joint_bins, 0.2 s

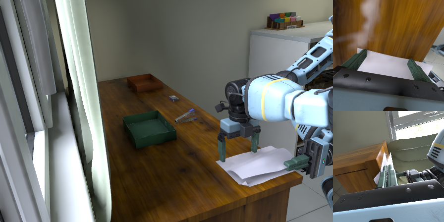R joints 89 -9 -120 90 145 90 -160, 436 178 16, 91 42 1, -1 0 100, 2. L joints 109 22 -89 81 79 -85 -5, 565 96 13, 0 0 -100, -91 -42 0, 110. Torso joints 342. Base. Camera 724 878 492, 7 -92 -38, -100 -5 -6

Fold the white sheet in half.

130 130 128 140 129 135 123 28 128 128 128 128 128 128 128 255 128 128 128 128
